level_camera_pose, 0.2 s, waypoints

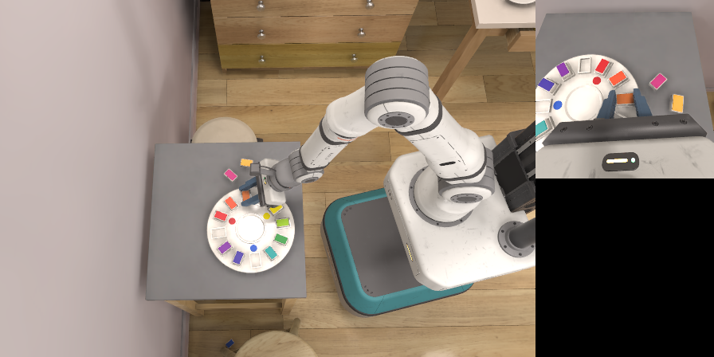R -60 1239 382, -65 76 -9, -14 -1 99, 31. Base. Camera 2072, 0 95 33, 100 0 0
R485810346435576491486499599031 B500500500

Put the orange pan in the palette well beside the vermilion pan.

R485810346435576491485500599046
